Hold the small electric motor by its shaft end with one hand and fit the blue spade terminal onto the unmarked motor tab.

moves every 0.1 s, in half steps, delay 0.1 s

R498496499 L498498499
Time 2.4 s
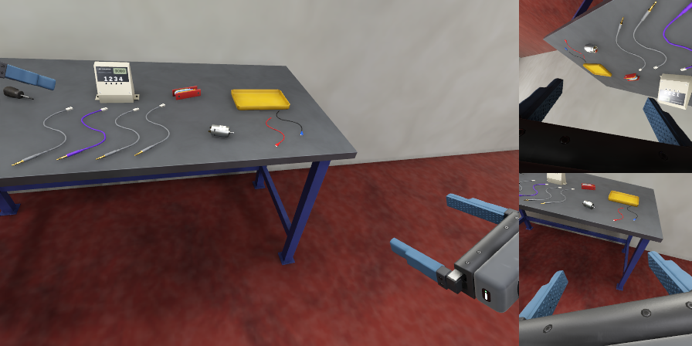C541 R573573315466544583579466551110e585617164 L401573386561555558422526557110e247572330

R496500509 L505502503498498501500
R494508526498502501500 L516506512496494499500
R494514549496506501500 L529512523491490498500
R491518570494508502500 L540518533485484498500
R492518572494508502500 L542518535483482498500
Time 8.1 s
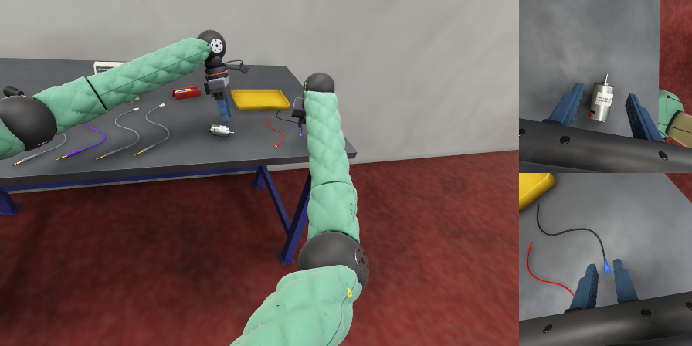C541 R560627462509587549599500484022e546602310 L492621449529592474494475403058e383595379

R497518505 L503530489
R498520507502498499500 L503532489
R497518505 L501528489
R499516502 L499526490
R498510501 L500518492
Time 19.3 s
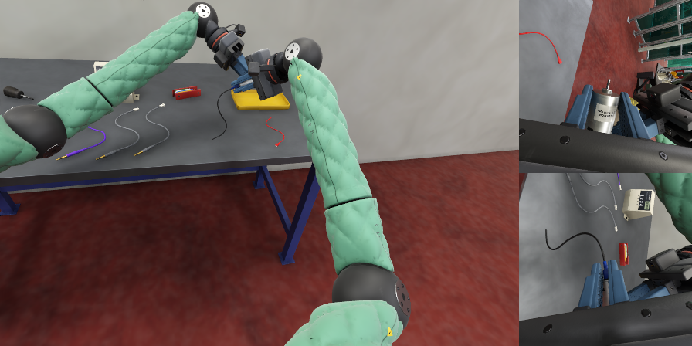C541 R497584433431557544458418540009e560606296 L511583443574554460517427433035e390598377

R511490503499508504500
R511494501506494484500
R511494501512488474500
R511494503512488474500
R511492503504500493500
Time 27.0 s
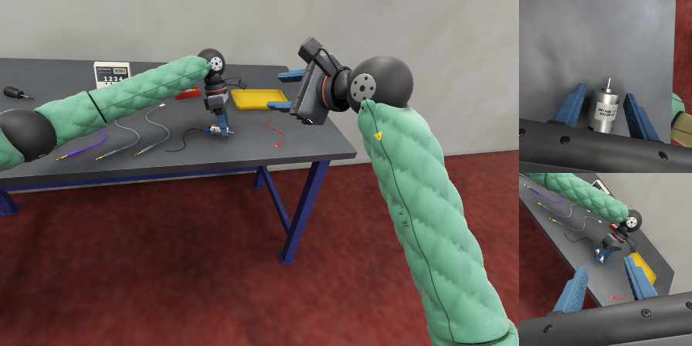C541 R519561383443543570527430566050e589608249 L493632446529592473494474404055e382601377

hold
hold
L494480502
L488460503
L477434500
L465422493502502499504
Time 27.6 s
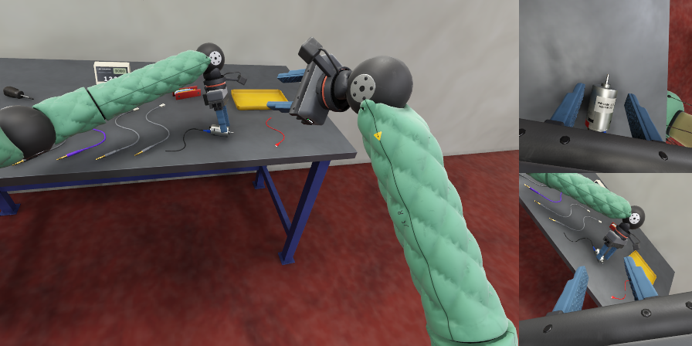C541 R519561383443543570527430566050e588608249 L490625447529592473494474404056e381599379

L446420483508508500500e462476514
L436428475515516502507
L431438473519522503500
L437450471521526503507
L443456473519524501500e444482506
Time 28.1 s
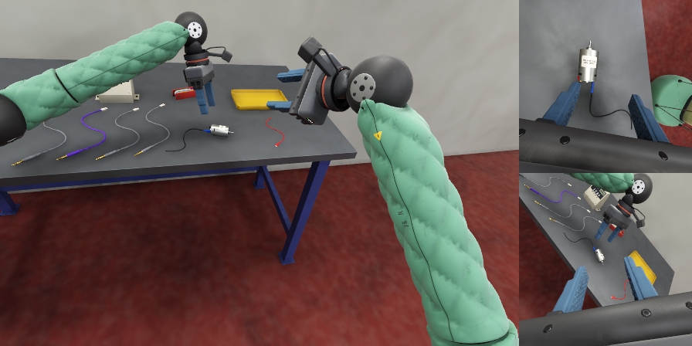C541 R519561383443543570527430566050e589608248 L475607441524596483479488403073e363595382

L448458476517520502507e442466509
L454460481513516501500e453464508
L463466485509512502500
L479480491504506501500
L493492496
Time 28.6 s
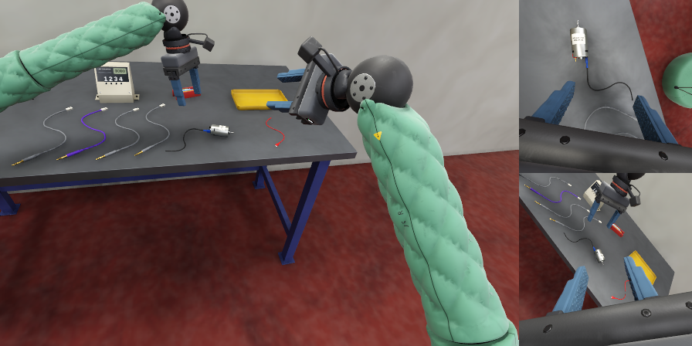C541 R519561383443543570527430566050e589608248 L465599437521597491467499406080e349589383

R499498498
hold
hold
hold
R496496499
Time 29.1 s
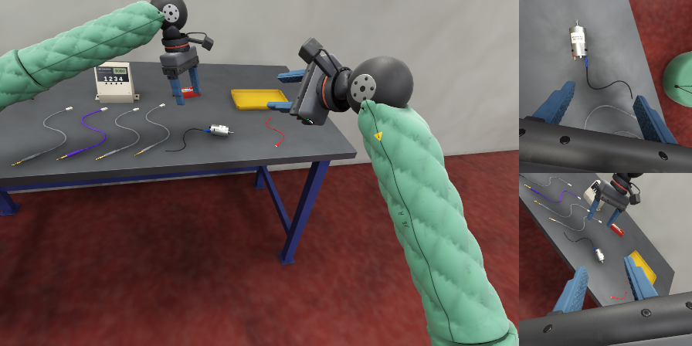C541 R519561383443543570527430566050e589608248 L465599437521597491467498406080e349589383

hold
hold
hold
hold
hold
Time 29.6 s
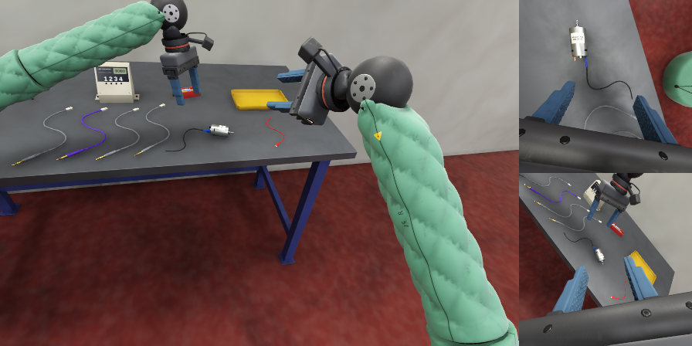C541 R519561383443543570527430566050e589608248 L465599437521597491467498406080e349589383

hold
hold
hold
hold
hold
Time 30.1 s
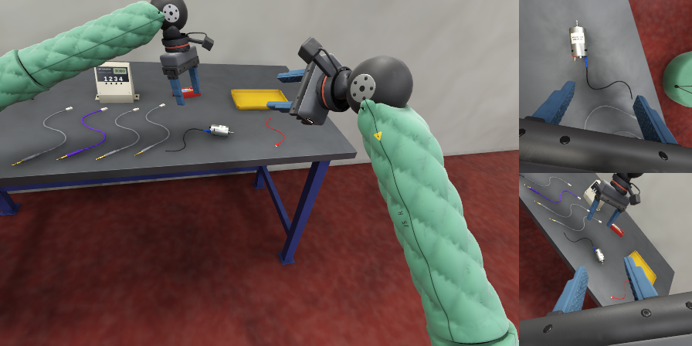C541 R519561383443543570527430566050e589608248 L465599437521597491467498406080e349589383

done
